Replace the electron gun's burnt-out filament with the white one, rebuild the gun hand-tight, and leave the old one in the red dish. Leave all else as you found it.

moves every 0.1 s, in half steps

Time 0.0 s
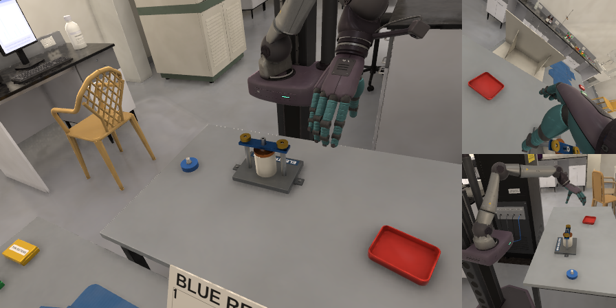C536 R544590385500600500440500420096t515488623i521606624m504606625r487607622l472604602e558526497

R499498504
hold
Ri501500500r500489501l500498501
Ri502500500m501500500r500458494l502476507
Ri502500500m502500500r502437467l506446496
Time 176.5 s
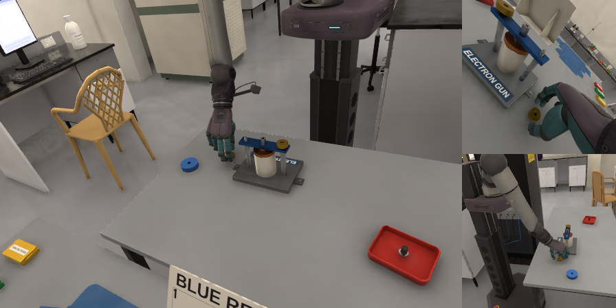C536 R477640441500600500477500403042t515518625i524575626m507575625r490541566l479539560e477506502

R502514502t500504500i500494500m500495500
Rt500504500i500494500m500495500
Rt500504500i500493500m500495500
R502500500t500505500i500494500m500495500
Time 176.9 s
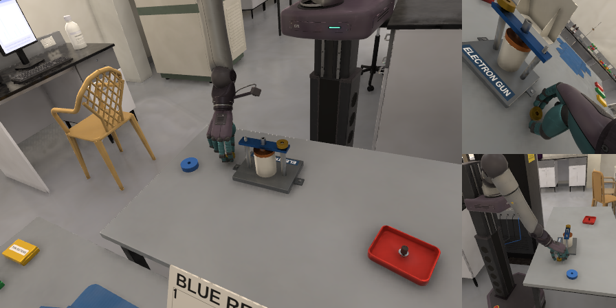C536 R477642441500600500477500403030t515523625i524567626m507568625r490541566l479539560e477508501

Rt500505500i500493500m500495500
Rt500505500i500493500m500495500
Rt500500499i500498500m500495500
Rt500505499i499496499m500499499
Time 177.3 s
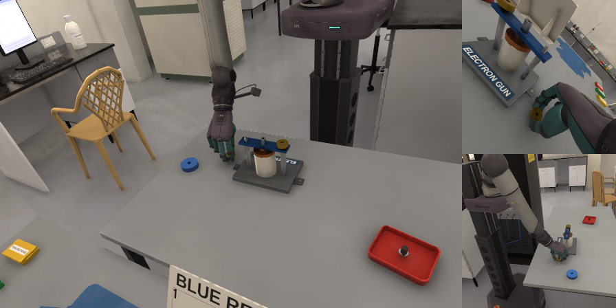C536 R477642441500600500477500403025t515523625i524562626m507564626r490541566l479539560e477508501

Rt501511498i499495498m499498499r500500498l500500498
Rt501516497i499493498m499496498r500500497
R502492500l501500497
R502482500500498500500t501515496i498491497m500494497r500500497
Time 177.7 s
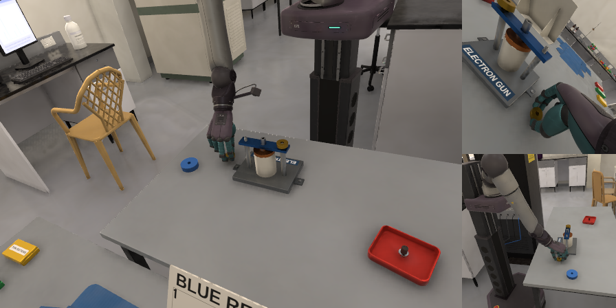C536 R477641441500600500478500403022t515526625i524563626m506564625r490541563l479539557e477508501

R502464500500490500500r500500497l501501498
R502444500500482500500m500493498l501500498
R502420498498478500500m500494498r500500497l500500498
R505400497498474500500t502516496m500493498l500500498
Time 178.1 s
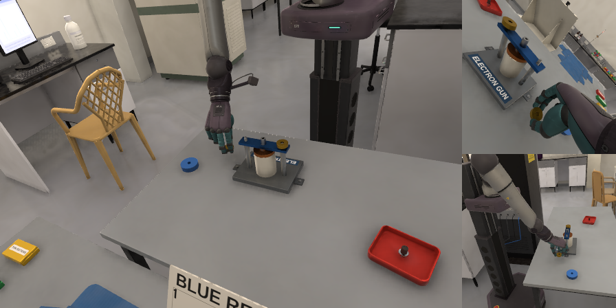C536 R477632441501600500487500401022t515526624i524562626m506564625r490540560l479540554e478504509

R509388491500474502500r500501497l500500498
R512384488500472502500i499491497l500501498
R522390475500472502500r500501498l500501498
R532400462500472500500
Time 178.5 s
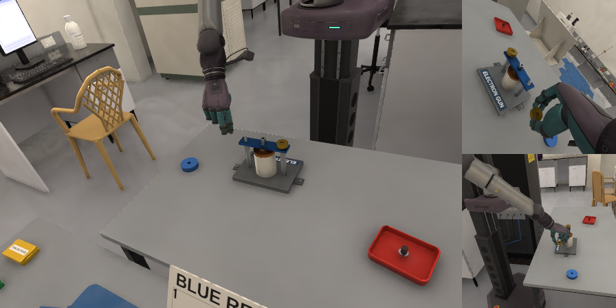C536 R479613438499600500503500400022t515526624i524562626m506564625r490541557l478541552e480502530

R549426445500474498500
R559456430500474498500r500501499l500501499
R561490428500474498500
R552510437500472500500
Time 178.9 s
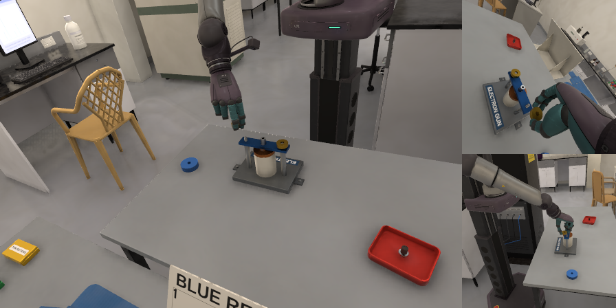C536 R488606427500600500519500402022t515526624i525562626m506564625r490542556l478542551e480502526

R536520461498476500500
R521520479498480500500
R509514493
R504508499
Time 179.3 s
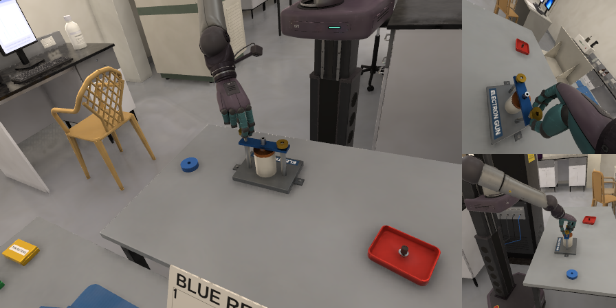C536 R492609423500600500529500404022t515526624i525562626m506564625r490542556l478542551e477510523

hold
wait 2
R504500503
R504504503
R504510501502500502500
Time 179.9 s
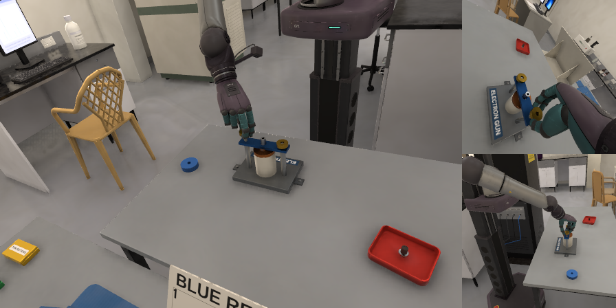C536 R492610423500600499529499404022t515526624i525562626m506564625r490542556l478542551e476510522

R504514501
R502514500
R502510502
hold
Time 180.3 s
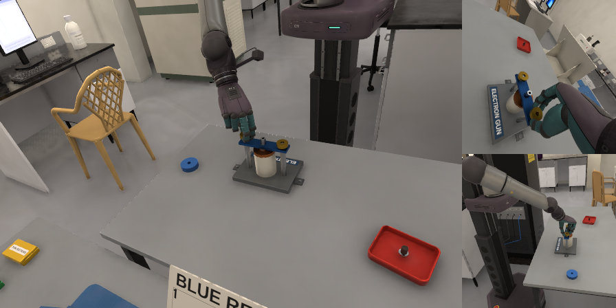C536 R492612423500600500529500404022t515526624i525562626m506564625r490542556l478542551e476510520

R502502502500502500500
R502500500500520500500
R506502501500542500500
R506502501500556498500
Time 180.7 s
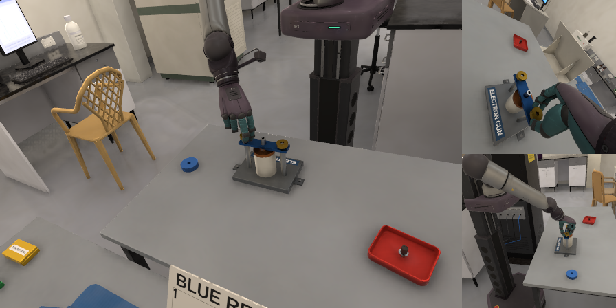C536 R492613423500600500524500403022t515526624i525562626m506564625r490542556l478542551e478503515

R504500501500564498500e607338302
R502498500500572500500e626374297
R498496500500582502500t506516496r499501500
R494496501501584504500
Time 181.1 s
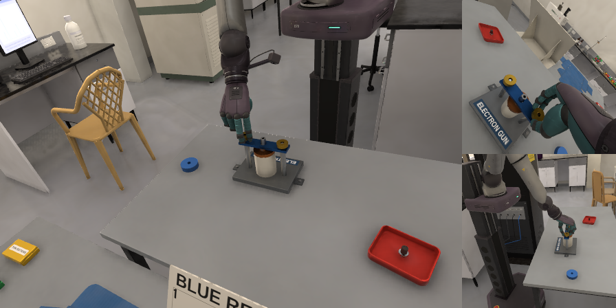C536 R493613422502600500481501402021t513526624i524559625m506564625r490542556l478542551e496480483

R493496503501562504500
hold
hold
hold
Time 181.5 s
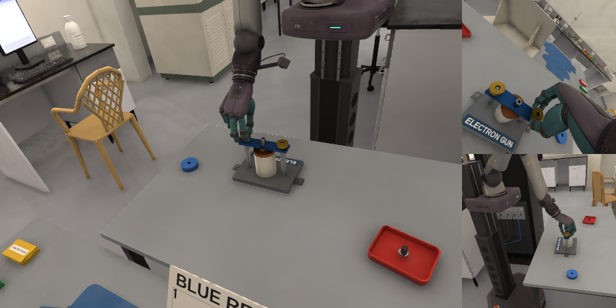C536 R492613422500600500455500411021t517526624i524560625m506564625r489543556l478542551e507476470

hold
Rt500512497i498495499m500494498
R500496502t500504499i499498499m500498499
R496498497500492500500t500499500i500501500m500501500
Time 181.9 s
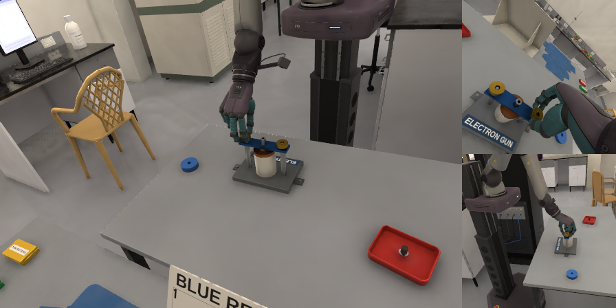C536 R492613422500600501455500411022t517526624i524561626m506565625r489543556l478542551e507476469

R493500491500486500500t500497500i500503500m500503500
R488502484500486500500t500496500i500505500m500505500
R489502476t498485499i500520500m500516500r500498503l501498504
R499502464t497474498i500529500m500526500r500499503l500499503
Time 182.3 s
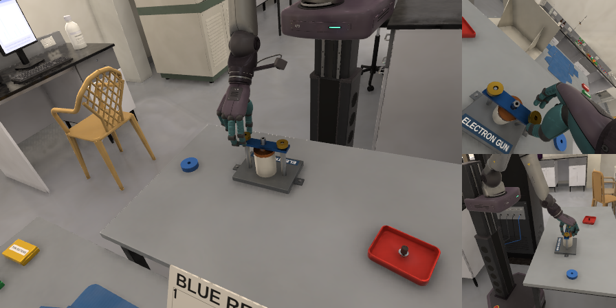C536 R490613419500600501461501408049t518511625i524574626m506576626r490542558l478541553e505477471

R511500451t496473497i500525500m500523500r500498507l501498506
R508500447t496480497r500500504l500499503
R496500447t499500500r500500504l500500503
R478500458t500508502r500500502l500500502
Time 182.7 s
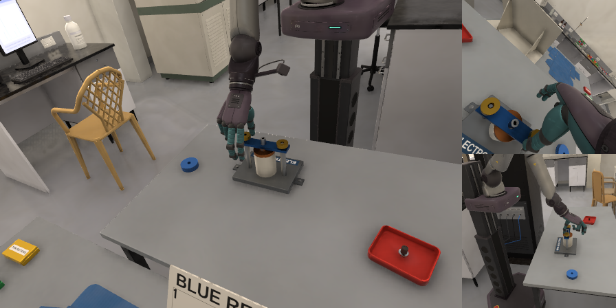C536 R491613410500600501461501408089t516490622i524594626m506594625r490541563l478540557e507478466

R468500471t501510502r500500502l501499502
R462498486t497511502l501499502
R461498504t493510501r500499501
R468500523t490509501r500499501
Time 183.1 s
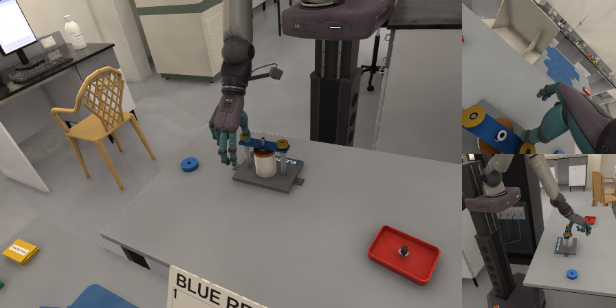C536 R486613407500600501461501408076t521503625i524594626m506594625r490541565l479539559e505480466

R480502539t488505500
R499500544t492500500
R516500543t494495499
R527500534t498491499
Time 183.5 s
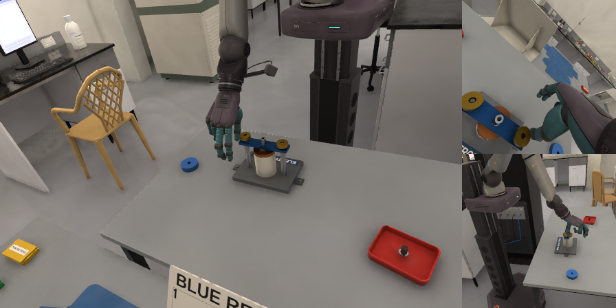C536 R484613413499600500461500408068t509511625i524594626m506594625r490540566l479539559e503480471

R535502524t502487499
R536502505t507487500
R534502487t511489500
R521500471t514494501
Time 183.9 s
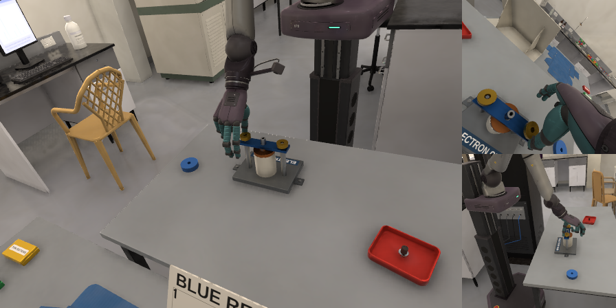C536 R489614414500600501462501408087t507492622i524594626m506594625r490540566l479539559e504479469

R506500460t514501501
R490498460t511506502
R477498468t505511502
R468500487t498511502
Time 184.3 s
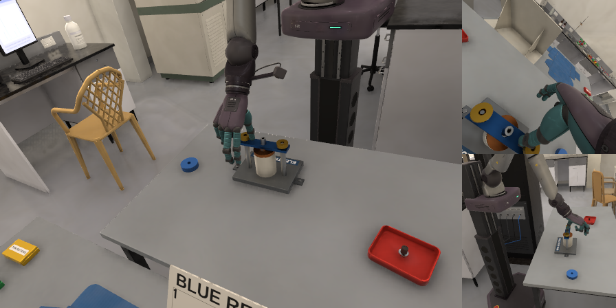C536 R489614408500600501461501408087t524491623i524594626m506594625r490540566l479539559e506480466

R467498503t495511501
R472498522t492508500
R482500536
R497502544t488500500
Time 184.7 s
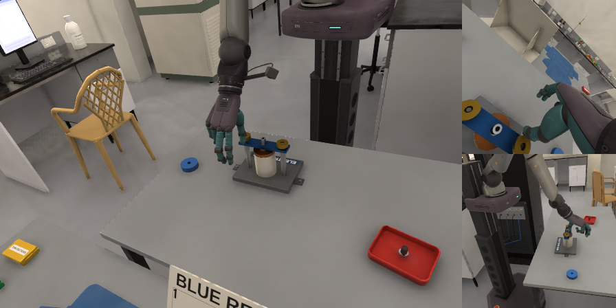C536 R484613410500600500461500408069t522510624i524594626m506594625r490540566l479539559e503480469

R513502545t488494500
R527504538t489487499
R534504527t495481499
R537504510t502478499
